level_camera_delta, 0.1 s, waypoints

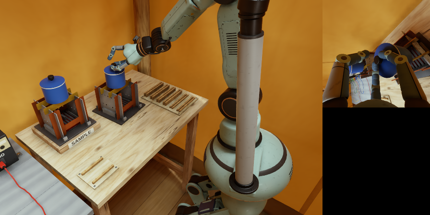R -208 487 964, -83 52 23, 47 85 -23, 25, tips 0 -27 146, 15 6 147, -16 7 147. Base. Camera 730, 0 60 80, 100 0 0

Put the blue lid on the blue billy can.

R500504500500500500486t500500500i482499493m518499493 B500499500
